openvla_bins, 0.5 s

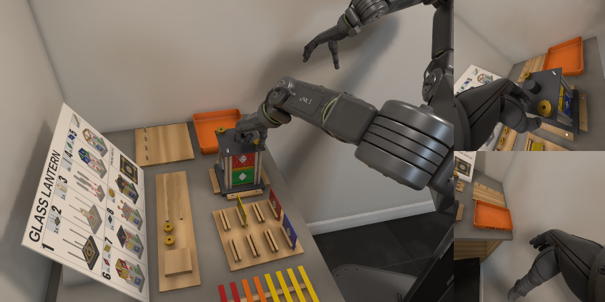R 286 -270 1019, 1 77 64, -85 -34 42, 81, tips 13 -10 103, 18 89 104, 3 90 105, -11 90 102, -24 88 86. L 61 -15 849, 1 77 64, 85 33 -41, 16, tips 13 -19 105, 12 -58 105, 6 -37 63, -8 -34 55, -18 -33 50. Base. Camera 695, -1 -77 -64

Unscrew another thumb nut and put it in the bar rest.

128 127 130 128 128 128 255 128 128 128 128 128 128 128 128 128 128 128 128 128 128 128 150 116 142 128 128 128 44 129 126 128 128 127 128 128 128 128 128 128 128 128 128 128 128 128 128
